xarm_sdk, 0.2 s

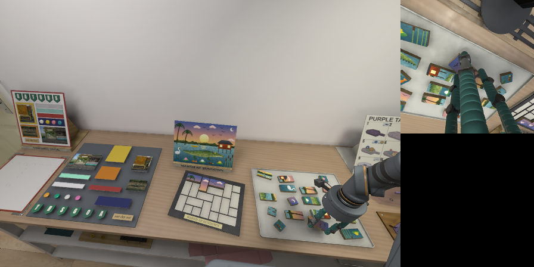R 347 -246 56, 0 0 -100, -95 32 0, 49. Base. Camera 22 177 776, 73 8 -67, 11 -99 0
arm.set_servo_cartesian([346.5, -245.6, 56.2, -179.9, 0.1, -108.9])
arm.set_gripper_position(327)
base.move(0.0, 0.0, 0.0)

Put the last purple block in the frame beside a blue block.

arm.set_servo_cartesian([364.9, -198.5, 71.7, -180.4, -0.1, -96.3])
arm.set_gripper_position(303)
base.move(-0.1, 0.0, 0.0)
